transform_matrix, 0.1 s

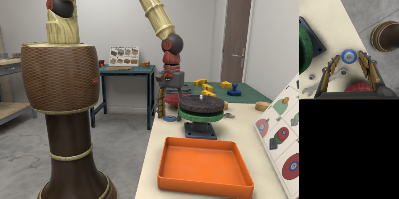R 651 -194 20, -1 0 -100, -95 31 1, 68. Camera 800 -1010 324, -27 92 -28, 96 28 0
matrix: -0.310 -0.951 -0.007 0.651 -0.951 0.310 0.003 -0.194 -0.001 0.007 -1.000 0.020; gripper: 0.068

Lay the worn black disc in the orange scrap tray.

matrix: -0.310 -0.951 -0.005 0.651 -0.951 0.310 0.003 -0.194 -0.001 0.006 -1.000 0.021
